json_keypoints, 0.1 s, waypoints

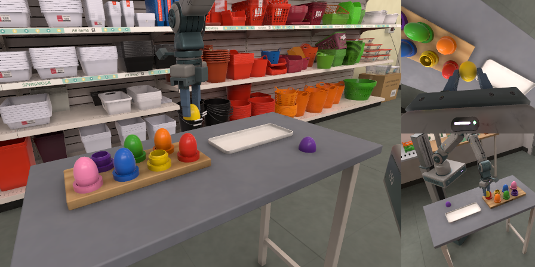R 614 -126 130, 0 -1 -100, 0 -100 1, 42. Base. Camera 291 424 304, 44 -82 -36, -89 -46 -4
{"arm": {"points": [613.5, -124.9, 249.8, 613.6, -94.7, 129.6, 613.6, -156.7, 130.0]}, "base": [0.0, 0.0, 0.000]}

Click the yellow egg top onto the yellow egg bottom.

{"arm": {"points": [618.7, -75.7, 249.7, 618.3, -46.7, 129.5, 618.4, -106.2, 129.9]}, "base": [0.1, 0.0, 0.000]}
